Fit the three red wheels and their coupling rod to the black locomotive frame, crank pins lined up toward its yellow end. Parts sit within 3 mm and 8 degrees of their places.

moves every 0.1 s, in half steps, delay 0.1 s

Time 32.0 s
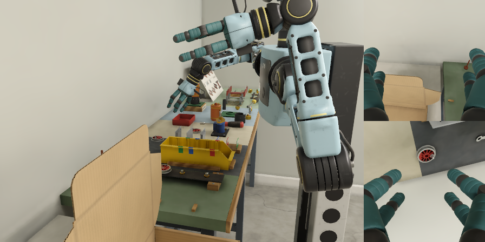C516 R494588607449586502465481408058t519463631i519537631m481537631r481463631e587530642 L505509421406529516518504598112t519566631i519434631m481434631r481566631e570566395

R596530599526476467500
R594552587522474466500
R583578569515472465500
R569594553510472464500
R547590534504476460500
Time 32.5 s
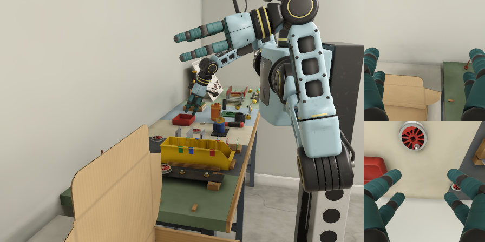C516 R513597625468594509481502402058t518463631i519537631m481537631r481463631e598513638 L505509421406529516518504598112t519566631i519434631m481434631r481566631e570566395

R527572520498482460500
R514544508496488467500
hold
hold
hold
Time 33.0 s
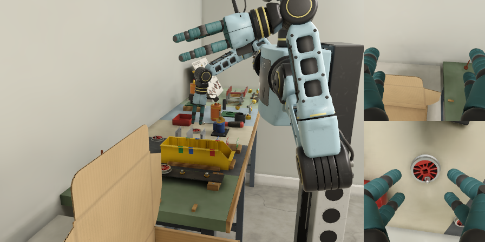C516 R517609629488599505493504400058t518463631i519537631m481537631r481463631e592521641 L505509421406529516518504598112t519566631i519434631m481434631r481566631e570566395

hold
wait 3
R499498498
hold
hold
hold
